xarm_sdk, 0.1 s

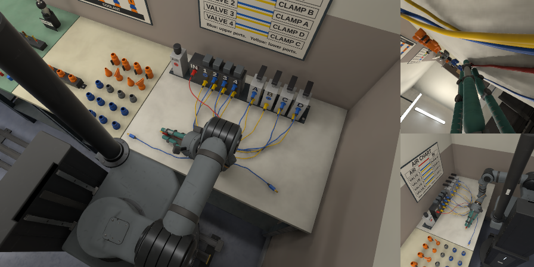R -54 375 22, -90 14 -42, 41 -6 -91, 23. Base. Camera 304 59 979, -22 35 -91, 90 43 -5
arm.set_servo_cartesian([-54.3, 375.3, 21.6, -114.6, -0.1, 81.2])
arm.set_gripper_position(155)
base.move(0.0, 0.0, 0.0)

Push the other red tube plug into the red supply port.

arm.set_servo_cartesian([-53.3, 377.1, 17.5, -115.1, -0.3, 81.1])
arm.set_gripper_position(0)
base.move(-0.1, 0.0, 0.0)
